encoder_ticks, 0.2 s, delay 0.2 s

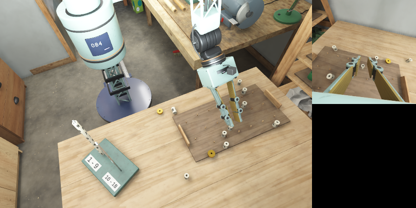R joints -35 58 116 32 -37 -6, 804 408 96, 66 7 -75, 12 -99 1, 29. Torso joints 240. Camera 1100 46 805, -57 12 -81, 36 93 -12
1651,2711,3364,2415,1632,1983,29,240

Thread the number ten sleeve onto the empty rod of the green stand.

1656,2715,3365,2393,1627,2000,29,240
